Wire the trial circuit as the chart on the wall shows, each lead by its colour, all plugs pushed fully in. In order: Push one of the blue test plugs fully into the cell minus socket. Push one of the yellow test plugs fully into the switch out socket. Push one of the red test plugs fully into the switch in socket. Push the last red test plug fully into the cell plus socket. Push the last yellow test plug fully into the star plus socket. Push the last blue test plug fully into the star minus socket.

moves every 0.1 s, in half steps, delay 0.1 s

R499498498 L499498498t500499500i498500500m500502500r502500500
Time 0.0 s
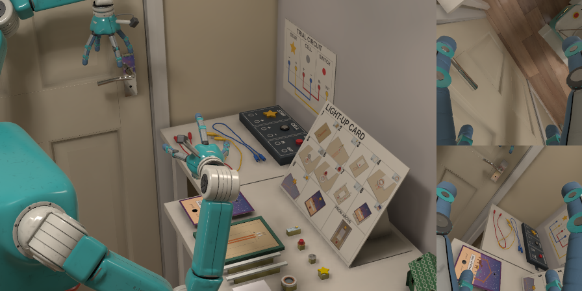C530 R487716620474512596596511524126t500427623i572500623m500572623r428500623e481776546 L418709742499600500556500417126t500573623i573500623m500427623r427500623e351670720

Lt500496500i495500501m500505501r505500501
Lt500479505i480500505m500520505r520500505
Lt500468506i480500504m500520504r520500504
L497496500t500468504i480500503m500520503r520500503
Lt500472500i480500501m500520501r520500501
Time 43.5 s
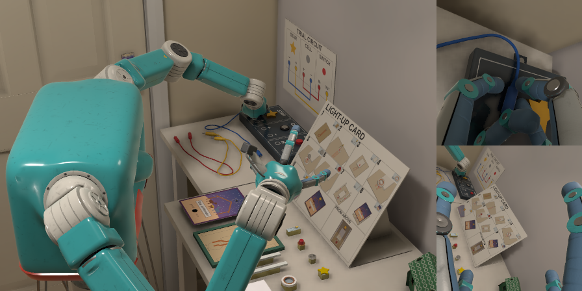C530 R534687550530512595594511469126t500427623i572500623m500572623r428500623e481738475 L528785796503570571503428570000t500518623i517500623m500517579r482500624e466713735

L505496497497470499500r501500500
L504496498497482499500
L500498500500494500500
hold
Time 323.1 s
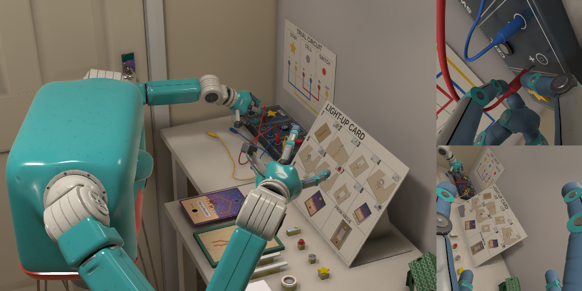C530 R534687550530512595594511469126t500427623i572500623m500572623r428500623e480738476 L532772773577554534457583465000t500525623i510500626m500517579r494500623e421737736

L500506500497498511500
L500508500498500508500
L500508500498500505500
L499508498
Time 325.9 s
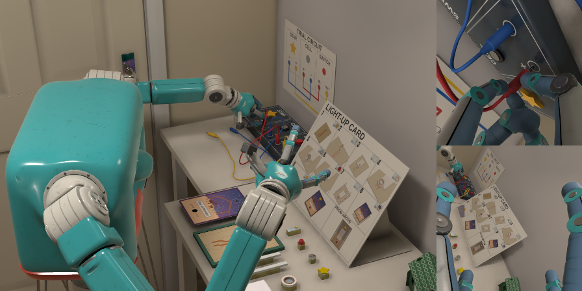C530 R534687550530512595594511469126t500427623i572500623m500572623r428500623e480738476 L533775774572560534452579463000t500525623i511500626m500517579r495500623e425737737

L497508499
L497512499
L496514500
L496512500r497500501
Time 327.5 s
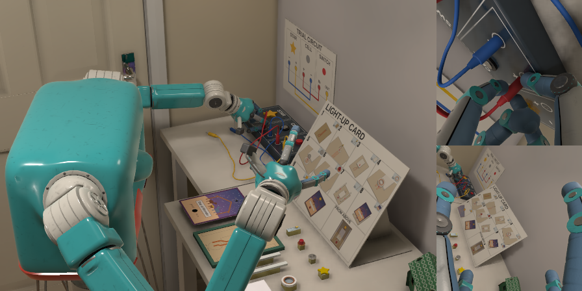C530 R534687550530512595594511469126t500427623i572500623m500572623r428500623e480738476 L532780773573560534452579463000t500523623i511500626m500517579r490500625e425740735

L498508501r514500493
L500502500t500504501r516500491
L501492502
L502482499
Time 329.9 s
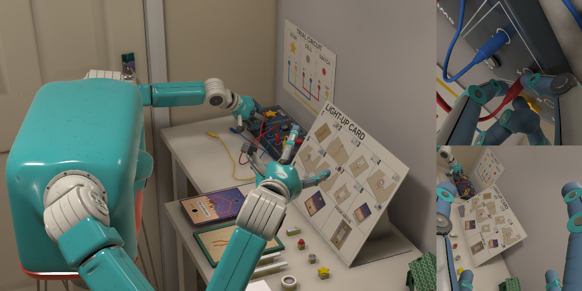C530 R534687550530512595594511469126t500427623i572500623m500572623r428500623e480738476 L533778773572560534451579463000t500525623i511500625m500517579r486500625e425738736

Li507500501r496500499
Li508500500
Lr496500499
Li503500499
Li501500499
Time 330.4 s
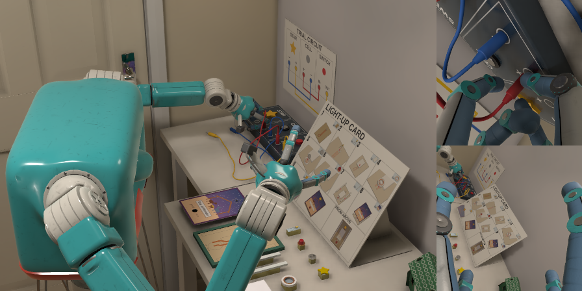C530 R534687550530512595594511469126t500427623i572500623m500572623r428500623e480738476 L533778773572560534451579463000t500525623i517500625m500517579r482500623e425738736

Li501500499
Li501500499
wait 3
L498496501506500503500
L498494501511500508500
L499494498514500508500
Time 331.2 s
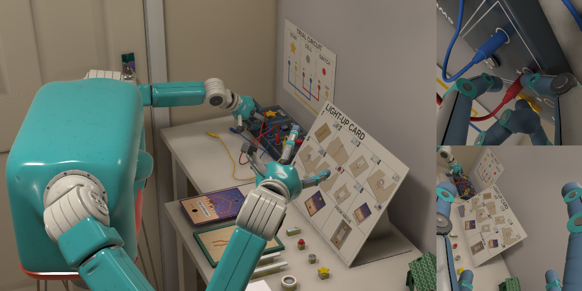C530 R534687550530512595594511469126t500427623i572500623m500572623r428500623e480738476 L532778774571561536450579465000t500525623i518500623m500517579r482500623e425738736

L502492499513500507500
L500494500508500502500
hold
hold
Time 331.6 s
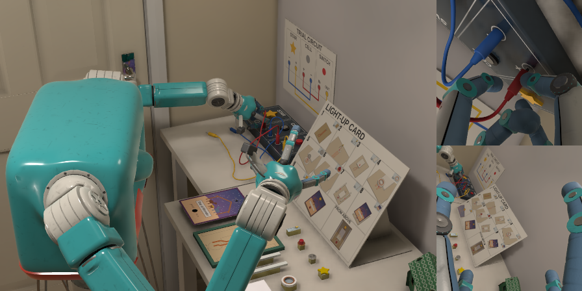C530 R534687550530512595594511469126t500427623i572500623m500572623r428500623e480738476 L533777774569560540447580471000t500525623i518500623m500517579r482500623e426739736

hold
Li492500500r508500500
hold
Li492500500r508500500
Li493500499r507500499
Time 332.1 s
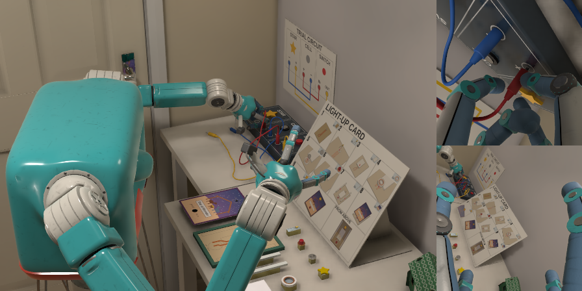C530 R534687550530512595594511469126t500427623i572500623m500572623r428500623e480738476 L533777774569560540447580471000t500525623i512500624m500517579r488500624e426739736

hold
Li496500499
Li494500499r505500499
Li492500498r507500499
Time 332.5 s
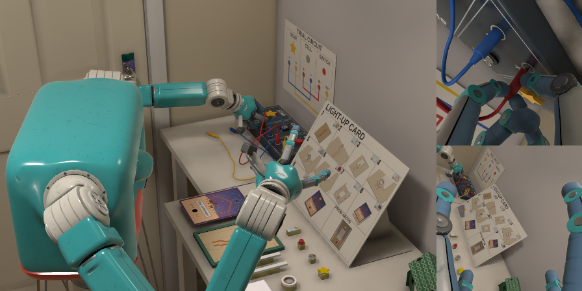C530 R534687550530512595594511469126t500427623i572500623m500572623r428500623e480738476 L533777774569560540447580471000t500525623i509500624m500517579r491500624e426739736

Li490500496r509500497
Li489500494r511500495
L500500500i490500494r512500493
Li492500495r511500494
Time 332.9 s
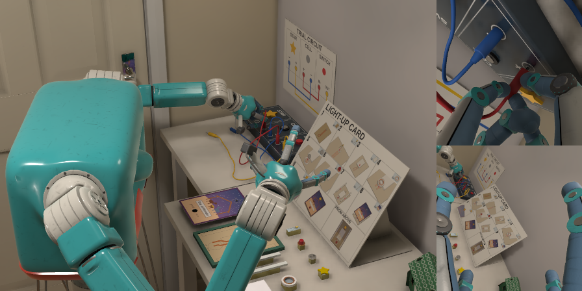C530 R534687550530512595594511469126t500427623i572500623m500572623r428500623e480738476 L533777774569560540447580471000t500525623i508500625m500517579r492500625e426739736

hold
hold
L497508499
L497516499
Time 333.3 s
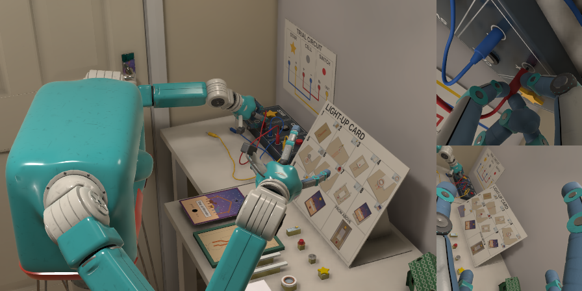C530 R534687550530512595594511469126t500427623i572500623m500572623r428500623e480738476 L533777774569560540447580471000t500525623i509500624m500517579r492500624e426739736

L497522499
L496528500499500503500i496500498r501500498
L496528500i494500497
Li492500495r501500497
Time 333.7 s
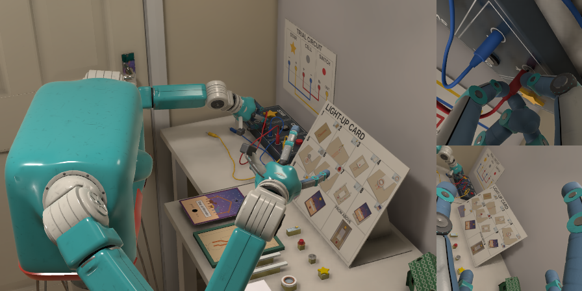C530 R534687550530511595594511469126t500427623i572500623m500572623r428500623e480738476 L533778773570559541448581472000t500525623i509500624m500517579r492500623e426740735

Li491500495r503500497
Li491500495r506500497
Li491500496r509500498
hold
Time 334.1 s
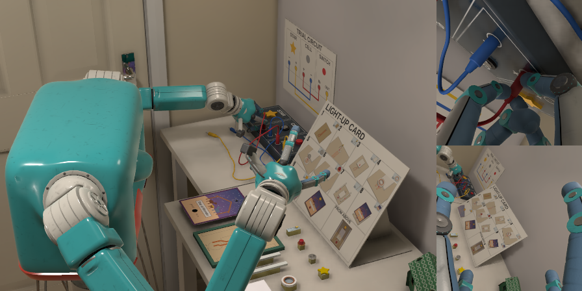C530 R534687550530511595594511469126t500427623i572500623m500572623r428500623e480738476 L533779773570559540448581472000t500525623i507500623m500517579r490500623e426740735

L496510502
L500504500
L502498499
L502492499
L502492499i499500500r504500499
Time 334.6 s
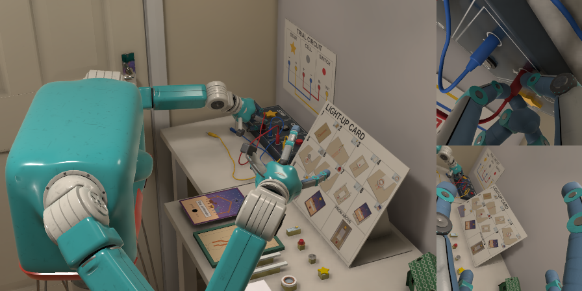C530 R534687550530512595594511469126t500427623i572500623m500572623r428500623e480738476 L532779773569560540447580471000t500525623i507500623m500517579r491500624e426740735

Lr506500498
Lr509500496
Li497500499r511500494
Li496500498r512500493
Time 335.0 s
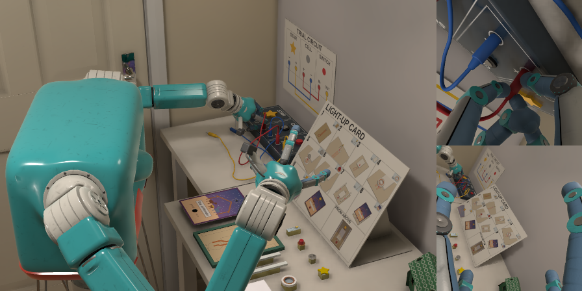C530 R534687550530512595594511469126t500427623i572500623m500572623r428500623e481738476 L532778773569561540447580471000t500525623i508500624m500517579r491500625e426740735

Li506500499r501500497
Li508500500r495500499
Li508500500r492500500
Li507500501r489500502
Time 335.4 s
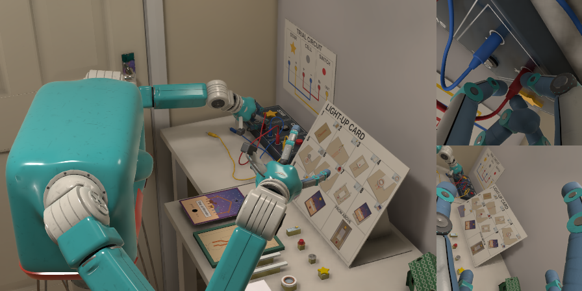C530 R534687550530512595594511469126t500427623i572500623m500572623r428500623e481738476 L533778773569560540447580471000t500525623i514500624m500517579r488500623e426739735

Li502500501r493500502
Li500500499r498500501
Li499500499r501500499
Lr502500499
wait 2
L495490498501502502500
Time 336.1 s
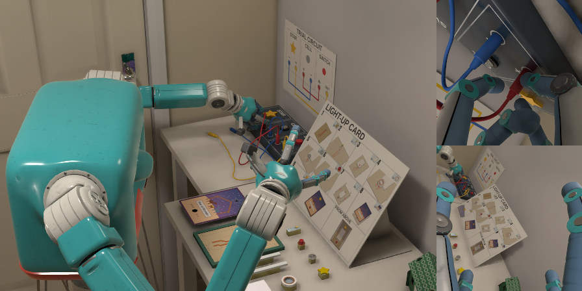C530 R534687550530512595594511469126t500427623i572500623m500572623r428500623e480738476 L533778773569560540447580471000t500525623i516500623m500517579r483500624e426739735

L491482496500502504500
L485474494501504506500
L478470494501506511500
L469470494502512517500
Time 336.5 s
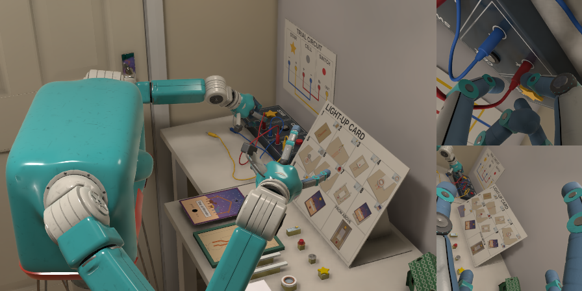C530 R534687550530512595594511469126t500427623i572500623m500572623r428500623e480738476 L530773772567563539442577474000t500525623i516500623m500517579r483500624e423734738

L462474493501516522500
L458484493503518526500
L456494494505518529500
L458500498504520532500e495436516
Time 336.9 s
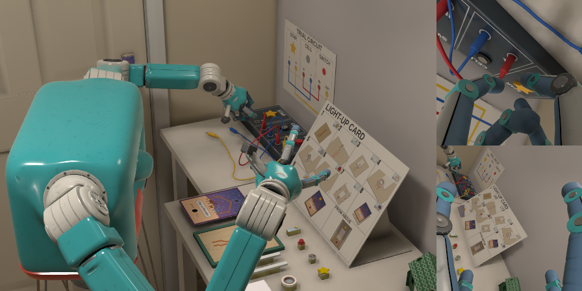C530 R534687550530512595594511469126t500427623i572500623m500572623r428500623e480738476 L521771770558574533426565484000t500525623i516500623m500517579r483500624e419721742

L461500499504522532500e503438514
L464500501504522532500
L467502502504520532500
L472502504504520532500
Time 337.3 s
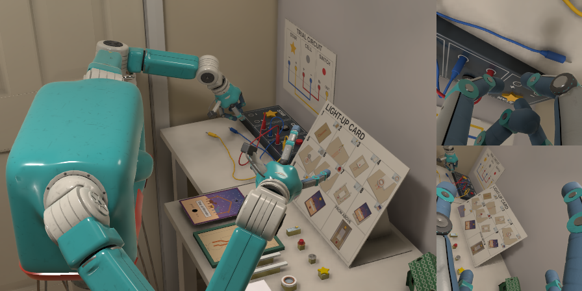C530 R534687550530512595594511469126t500427623i572500623m500572623r428500623e481738476 L513772770544586527411546498000t500525623i516500623m500517579r483500624e420710745

L477502503504520532500
L480504504504520532500
L480504504504520532500
L479504503503522530500
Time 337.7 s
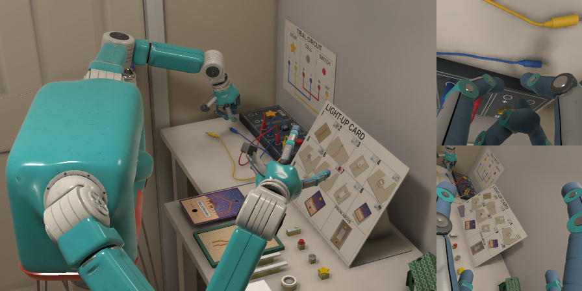C530 R534687550530512595594511469126t500427623i572500623m500572623r428500623e481738476 L509773771526594524404523513000t500525623i516500623m500517579r483500624e426706745

L477502503503522530500
L477504503504520532500
L480504504504520532500
L481504503504520532500
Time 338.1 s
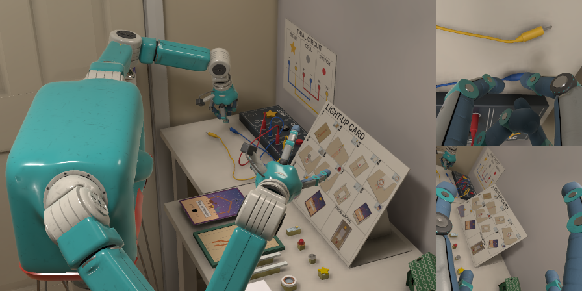C530 R534687550530512595594511469126t500427623i572500623m500572623r428500623e481738476 L503775772507597524404500528000t500525623i516500623m500517579r483500624e431705745

L480504504504520532500
L479506503504522532500
L479508503504522532500
L479514503506520531500
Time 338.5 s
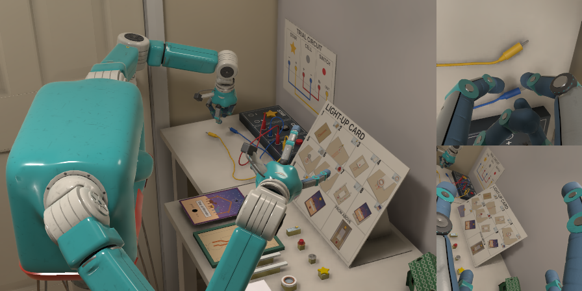C530 R534687550530512595594511469126t500427623i572500623m500572623r428500623e481738476 L499776773488595527412477542000t500525623i516500623m500517579r483500624e436708745

L480522502505520529500
L482528501503520530500
L484532500504520532500
L487530500504518528500
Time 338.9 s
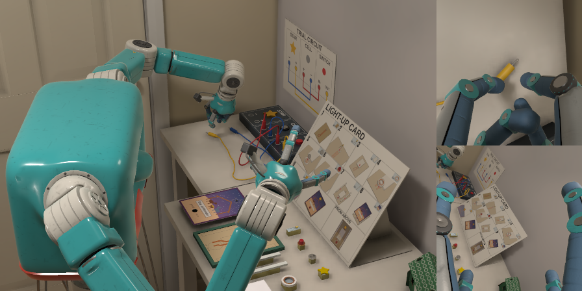C530 R534687550530512595594511469126t500427623i572500623m500572623r428500623e481738476 L494782773471590533427456553000t500525623i516500623m500517579r483500624e442714743

L487526500503516523500
L491518500502512517500
L493512499501508511500
hold
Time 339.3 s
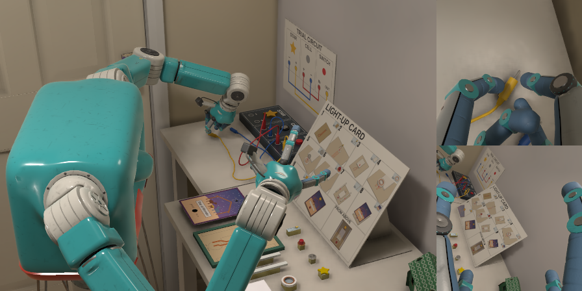C530 R534687550530512595594511469126t500427623i572500623m500572623r428500623e481738476 L492787773462584538439446559000t500525623i516500623m500517579r483500624e445718742

L497500499501500502500
hold
hold
L504502503500494500500
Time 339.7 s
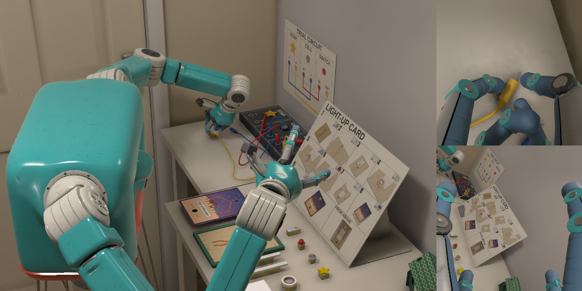C530 R534687550530512595594511469126t500427623i572500623m500572623r428500623e481738476 L492787773461584538440446558000t500525623i516500623m500517579r483500624e446718742

L506508503500488500500
L509516504500486500500
L507518505500488500500
L504514503
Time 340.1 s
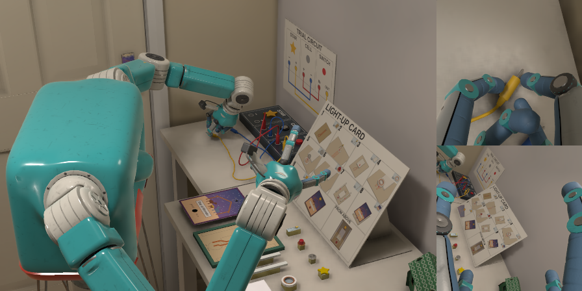C530 R534687550530512595594511469126t500427623i572500623m500572623r428500623e481738476 L494791774458584534435446553000t500525623i516500623m500517579r483500624e450722740

L500510500500498500500
hold
hold
Lr499500499
L496498497
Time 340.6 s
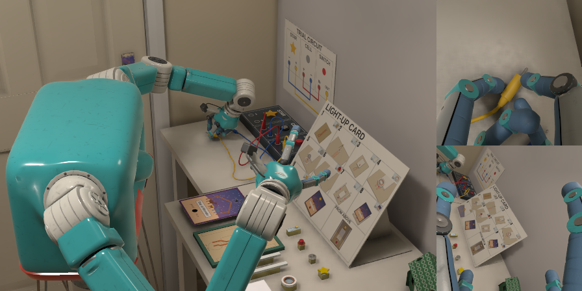C530 R534687550530512595594511469126t500427623i572500623m500572623r428500623e481738476 L494792774457584534434445552000t500525623i516500623m500517579r484500623e451723739

hold
Li501500500
hold
Lr500500501
Li492500500r508500500
Lr508500500
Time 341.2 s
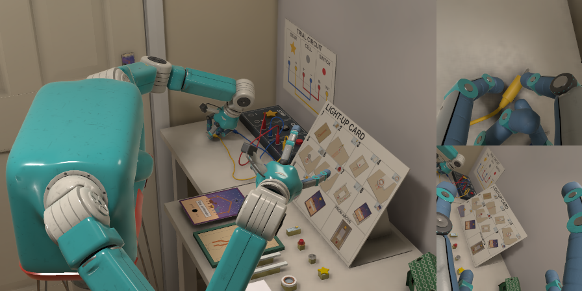C530 R534687550530512595594511469126t500427623i572500623m500572623r428500623e481738476 L494792774457584534434446552000t500525623i515500623m500517579r484500623e450723739

Li492500500r508500500
Li492500499r508500499
L500498500i492500499r508500499
Li491500499r508500499
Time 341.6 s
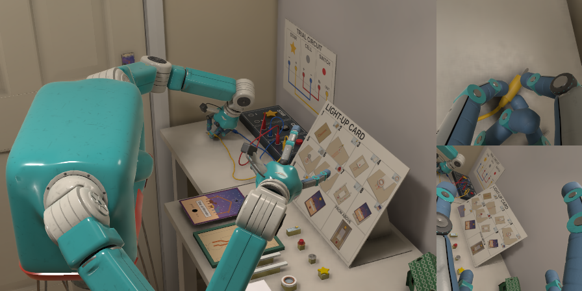C530 R534687550530512595594511469126t500427623i572500623m500572623r428500623e481738476 L494792774457584534434446552000t500525623i510500625m500517579r489500625e450723739

Li489500496r509500498
Li486500493r513500495
Lr514500494
hold
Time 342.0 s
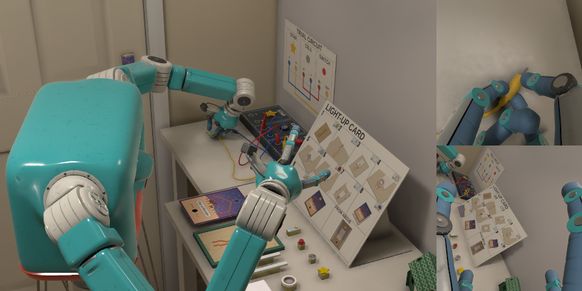C530 R534687550530512595594511469126t500427623i572500623m500572623r428500623e481738476 L494791774457584534434446552000t500525623i509500626m500517579r490500626e450723739

Lr514500493
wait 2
L496498502
L496492502
L497484499
L499476498
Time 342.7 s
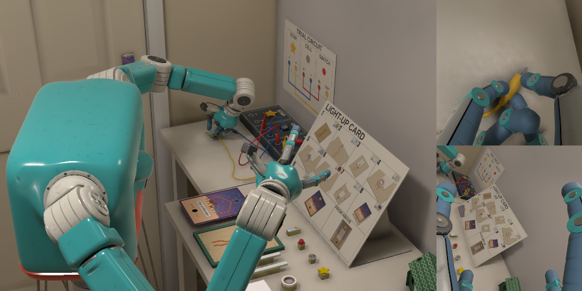C530 R534687550530512595594511469126t500427623i572500623m500572623r428500623e481738476 L494791774457584534434446552000t500525623i509500626m500517579r490500626e450722740

L498478501
L498484501
hold
hold
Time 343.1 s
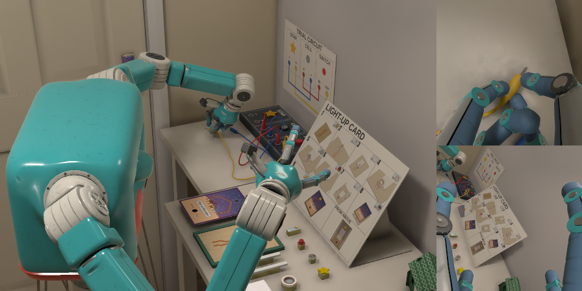C530 R534687550530512595594511469126t500427623i572500623m500572623r428500623e481738476 L494787774457584534434446552000t500525623i509500626m500517579r490500626e449720740

hold
L503496501500504500500
L505494502501510497500
L509492504503518496500
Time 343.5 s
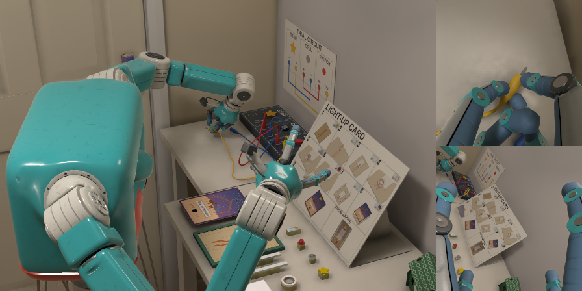C530 R534687550530512595594511469126t500427623i572500623m500572623r428500623e481738476 L494787774459584535436446554000t500525623i509500626m500517579r490500626e449720741

L513490507503524496500
L519486510504530495500
L520484512504534495500
L520486512504536495500
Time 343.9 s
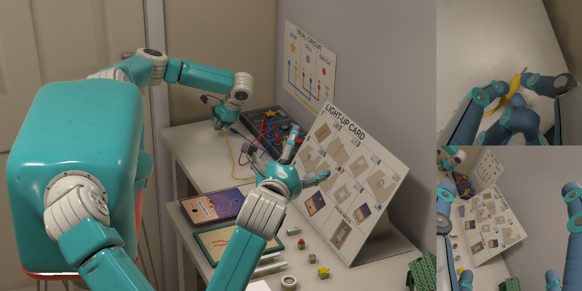C530 R534687550530512595594511469126t500427623i572500623m500572623r428500623e481738476 L499784776470584545447446565000t500525623i509500626m500517579r490500626e447717742

L522486511503538494500
L523486513505538493500
L523486513505536493500
L526488513503538494500
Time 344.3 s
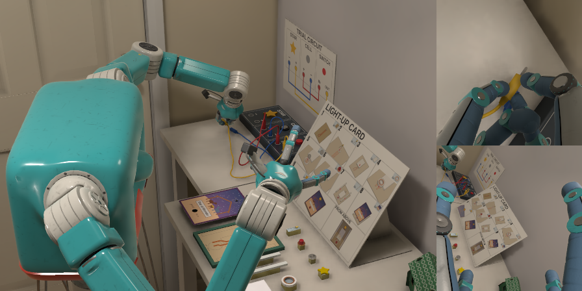C530 R534687550530512595594511469126t500427623i572500623m500572623r428500623e481738476 L504782779488583554464445576000t500525623i509500626m500517579r490500626e443713743

L526488515504538495500
L526490518506536494500
L528490519505536493500
L530490518503536494500
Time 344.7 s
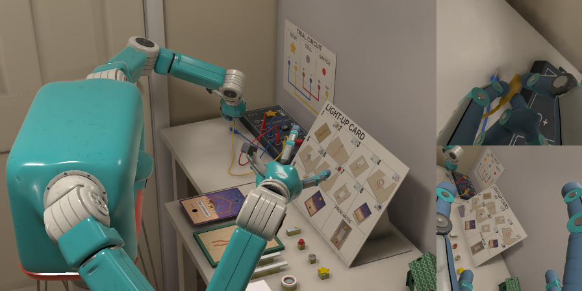C530 R534687550530512595594511469126t500427623i572500623m500572623r428500623e481738476 L511780783507581558484443581000t500525623i509500626m500517579r490500626e441710744

L530494518504536495500
L527498517504530495500
L526502513503524496500
L521502509501516497500
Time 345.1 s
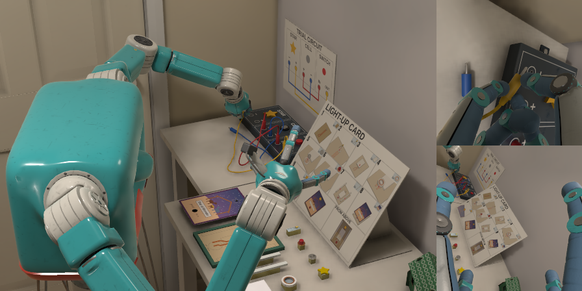C530 R534687550530512595594511469126t500427623i572500623m500572623r428500623e481738476 L517780786522579557501442581000t500525623i509500626m500517579r490500626e440709744

L515502506501508497500
L505502502501504497500
hold
hold
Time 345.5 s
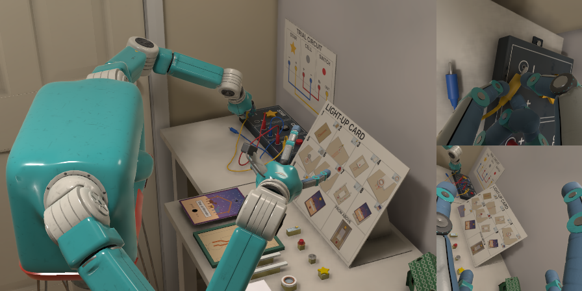C530 R534687550530512595594511469126t500427623i572500623m500572623r428500623e481738476 L519781787525579556504441581000t500525623i509500626m500517579r490500626e440710744

L500496500
hold
L502500499
L504502495498502501500
L508504493498504501500
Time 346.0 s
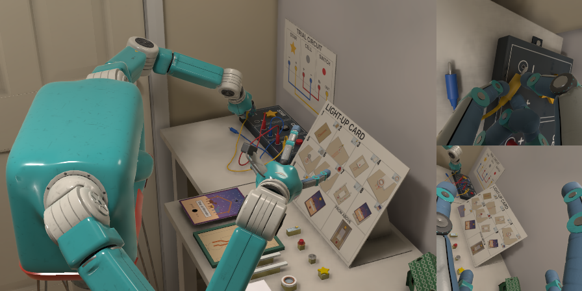C530 R534687550530512595594511469126t500427623i572500623m500572623r428500623e481738476 L520781787525579556504441581000t500525623i509500626m500517579r490500626e441711744

L510504493498504501500
L508506493498504501500
L504508495
L503506496
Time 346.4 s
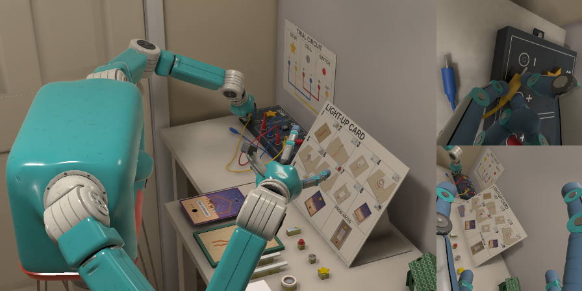C530 R534687550530512595594511469126t500427623i572500623m500572623r428500623e481738476 L522782785526580554507442581000t500525623i509500626m500517579r490500626e442713743

L499502498
L498500501
hold
hold
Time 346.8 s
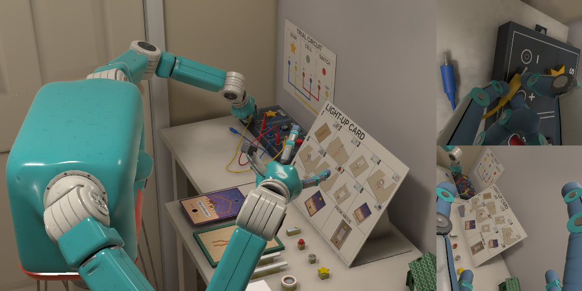C530 R534687550530512595594511469126t500427623i572500623m500572623r428500623e481738476 L522783785526580554507442581000t500525623i509500626m500517579r490500626e442713743

Li503500500r497500500
Li508500500r492500500
Lr492500500
Li509500500r493500500
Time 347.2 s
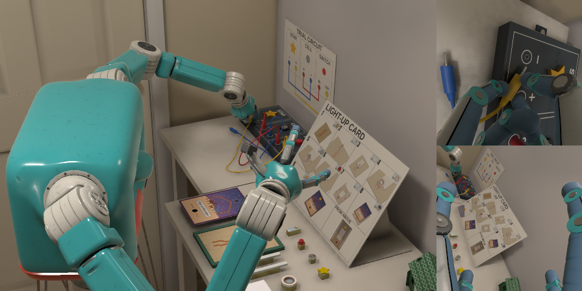C530 R534687550530512595594511469126t500427623i572500623m500572623r428500623e481738476 L522784785526580554507442581000t500525623i512500625m500517579r486500626e442713743

Li503500499r498500499
Lr501500498
Li499500499r502500498
Lr501500498
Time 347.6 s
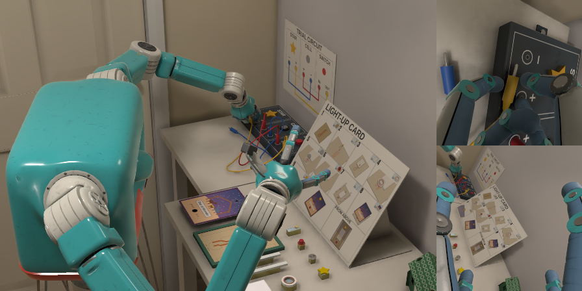C530 R534687550530512595594511469126t500427623i572500623m500572623r428500623e481738476 L522784785526580554507442581000t500525623i517500624m500517579r483500625e442713743

Li500500499
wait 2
L500498496500492496500
L501498493501482493500
L501500490500476491500
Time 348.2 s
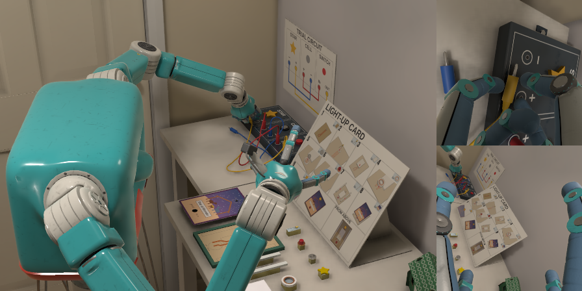C530 R534687550530512595594511469126t500427623i572500623m500572623r428500623e481738476 L522784785526579555502442582000t500525623i516500623m500517579r484500623e443714743

L503500489500474491500
L501500490501474490500
L500500491501476488500
L496502493499486489500
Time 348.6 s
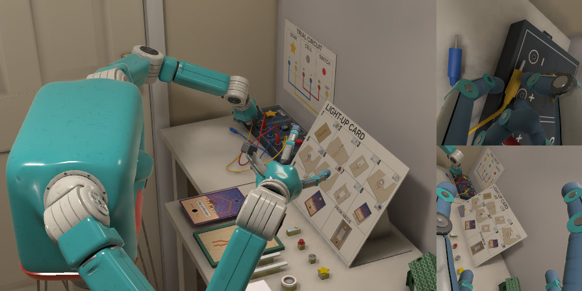C530 R534687550530512595594511469126t500427623i572500623m500572623r428500623e481738476 L522784783520577560483443580000t500525623i516500623m500517579r484500623e444717742

L494502497501496493500
hold
L496498500499500498500
L498496501
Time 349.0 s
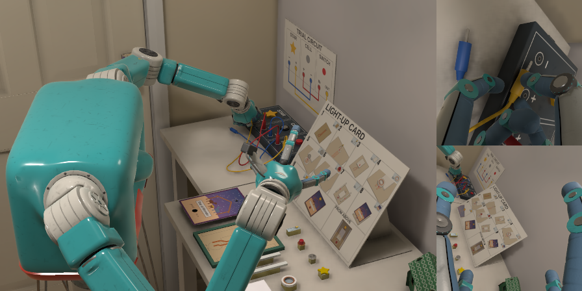C530 R534687550530512595594511469126t500427623i572500623m500572623r428500623e481738476 L522785782522577561477444579000t500525623i516500623m500517579r484500623e443718742

hold
Li495500500r505500500
hold
hold
